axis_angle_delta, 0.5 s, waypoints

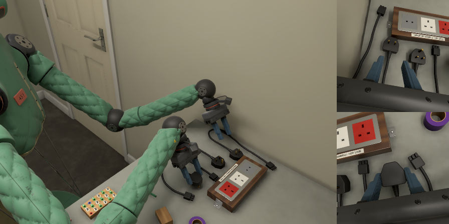R 784 -321 844, 31 -39 -87, -79 -62 0, 49. L 952 -147 886, 33 -52 -79, -85 -53 0, 40. Camera 594 -1009 1656, 11 80 -58, 99 -14 -1

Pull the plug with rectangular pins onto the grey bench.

right position: 0.0 0.0 0.0; rotation: -0.40 -0.07 0.91 0.4; gripper: 6.8
left position: 0.0 0.0 0.0
